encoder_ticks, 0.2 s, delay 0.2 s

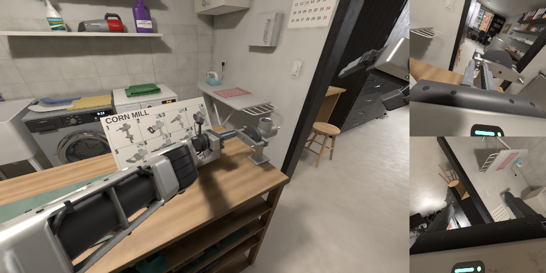R joints 69 38 -26 103 37 -91 51, 596 -269 1264, 88 0 -47, 18 93 33, 110. L joints 78 -20 118 42 -6 -71 68, 711 50 1011, 67 -75 1, -74 -66 16, 15. Torso joints 458. Base. Head 14 32. Camera 126 22 1353, 82 20 -53, 24 -97 0
2828,2478,1748,3219,2467,1015,2625,110,2940,1818,3391,2526,1979,1237,2825,15,458,0,0,2048,2207,2412

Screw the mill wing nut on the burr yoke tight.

2828,2477,1747,3218,2466,1016,2624,110,2891,1801,3247,2526,2089,1240,2252,0,458,0,0,2048,2205,2412
